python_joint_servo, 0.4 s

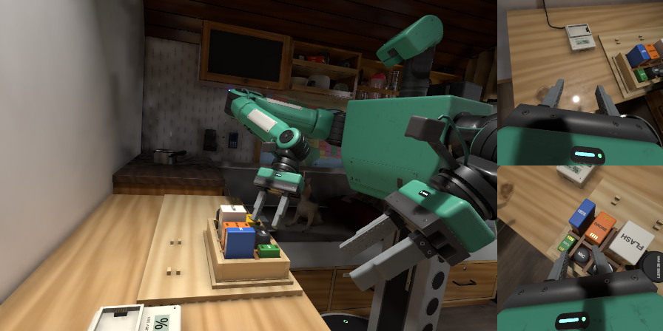R joints 100 23 -109 120 -126 59 77, 530 30 885, 47 32 -82, 56 -83 0, 44. L joints 24 27 11 121 55 -104 166, 574 326 947, 58 -41 -71, -57 -82 0, 60. Torso joints 553. Camera 833 534 1096, -43 -89 -15, -90 42 10
right.servo_j([1.741, 0.405, -1.906, 2.097, -2.193, 1.038, 1.341])
right.gripper.move(0.044)
left.servo_j([0.423, 0.470, 0.191, 2.119, 0.956, -1.812, 2.896])
left.gripper.move(0.060)
torso.move(0.553)

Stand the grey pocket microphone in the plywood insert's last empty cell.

right.servo_j([1.866, 0.480, -1.850, 2.254, -2.081, 1.108, 1.363])
right.gripper.move(0.084)
left.servo_j([0.420, 0.469, 0.191, 2.118, 0.955, -1.809, 2.894])
torso.move(0.554)
